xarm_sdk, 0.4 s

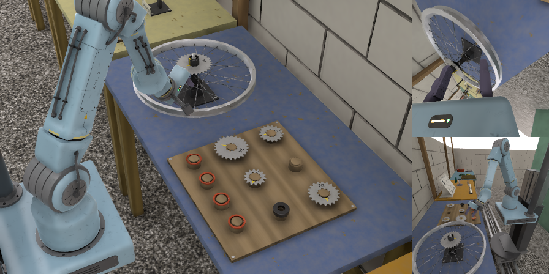R 466 242 953, 53 24 -81, -74 -34 -58, 54. Base. Camera -16 -909 1949, 33 66 -67, 89 -45 -1
arm.set_servo_cartesian([466.1, 241.8, 953.0, -144.4, 0.1, -65.6])
arm.set_gripper_position(642)
base.move(0.0, 0.0, 0.0)

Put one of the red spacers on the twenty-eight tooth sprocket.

arm.set_servo_cartesian([451.8, 184.7, 936.3, -158.8, 0.2, -55.2])
base.move(0.0, 0.1, 0.0)
